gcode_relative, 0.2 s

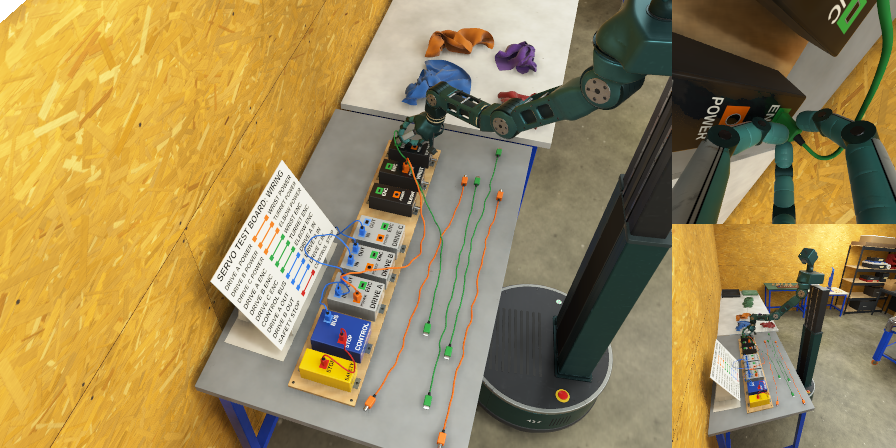R 563 -319 95, 68 -12 -72, 72 -9 69, 15, tips 0 -4 144, 19 11 153, -18 10 152. Base. Camera 435 1197 1556, 15 -60 -78, -98 -18 -5

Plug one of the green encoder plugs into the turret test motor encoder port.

G91 G1 X-4.7 Y0.6 Z8.1 A0.0 B0.0 C0.0 S33.8
M100 (thumb) 0.0 -7.3 3.4
M100 (index) 0.2 0.3 -0.1
M100 (middle) -1.2 0.8 0.0
